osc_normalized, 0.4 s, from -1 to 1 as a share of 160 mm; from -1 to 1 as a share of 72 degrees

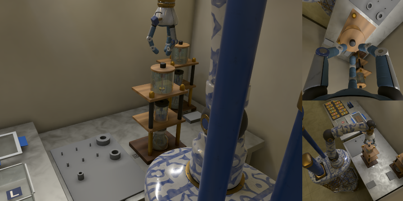R 438 -84 438, 1 0 -100, 100 3 1, 33, tips 0 -25 146, 22 13 146, -21 12 146. Base. Camera -299 462 676, 75 -51 -43, -55 -84 3

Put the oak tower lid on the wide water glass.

[0.000, 0.001, 0.019, 0.000, 0.000, 0.000, 0.53, 0.000, 0.000, 0.000, 0.000, 0.000, 0.000, 0.000, 0.000, 0.000, 0.000, 0.000, 0.000]
